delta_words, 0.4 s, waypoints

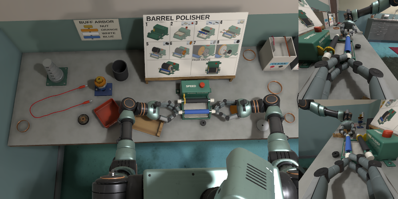R 314 1217 419, -95 31 -3, -3 0 100, 0, tips 0 -7 144, 12 9 147, -12 7 147. L 116 1218 414, 95 31 1, 1 0 -100, 0, tips 0 7 143, 12 -10 147, -12 -4 146. Base. Camera 1256, -1 93 37, 100 1 0

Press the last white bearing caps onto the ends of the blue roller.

R left 4 away 4 tipleft 1t500502497i500497497m500499497 L right 3 up 1 away 4 ccw 1 tipright 1t500498498i500503497m500499497 B500500500
